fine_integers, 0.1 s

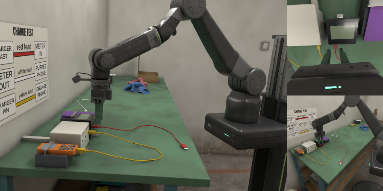R 701 -15 78, 0 0 -100, -28 -96 0, 29. Base. Camera 849 893 368, -32 -92 -21, -95 32 6
70076,-1492,7832,31096,-4467,23,2895,0,0,0

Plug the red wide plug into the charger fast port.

65828,755,8293,31415,-371,-2,2895,3,0,1
